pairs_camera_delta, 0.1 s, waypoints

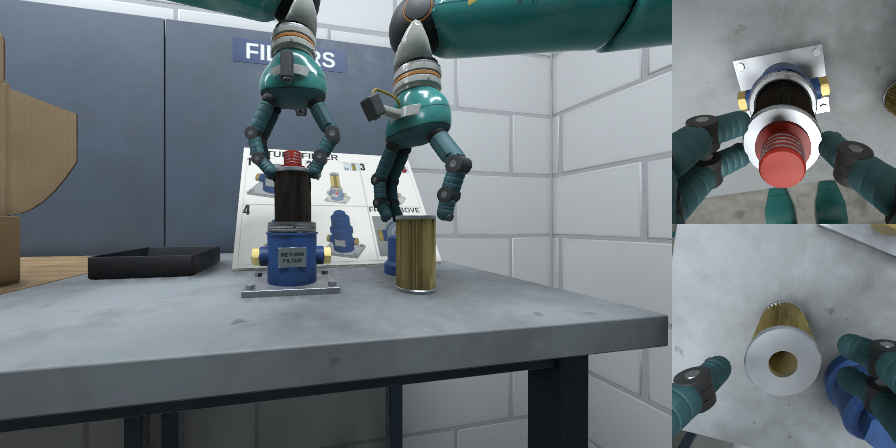R 103 -19 327, -1 100 0, -54 -1 84, 67, tips 0 -43 145, 12 41 146, -12 42 147. L -58 -76 343, 0 100 0, 100 0 -6, 41, tips 0 29 145, 12 -28 146, -12 -28 146. Base. Head -7 0. Camera 85, 0 -100 0

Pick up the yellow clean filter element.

R: position x=+0 y=+10 z=+0 rotation rx=+0.1 ry=+0.0 rz=+0.1 grip=-10 thumb thumb_x=+0 thumb_y=+6 thumb_z=+0 index index_x=+0 index_y=-5 index_z=+0 middle middle_x=+0 middle_y=-5 middle_z=+0 | L: position x=-11 y=-28 z=+4 rotation rx=+0.1 ry=-0.1 rz=+0.2 grip=-14 thumb thumb_x=+0 thumb_y=-16 thumb_z=-5 index index_x=+0 index_y=+13 index_z=-3 middle middle_x=+0 middle_y=+13 middle_z=-3 | base forward=+1 left=+0 turn_left=+0.0 | head pan=+0.0 tilt=-0.1
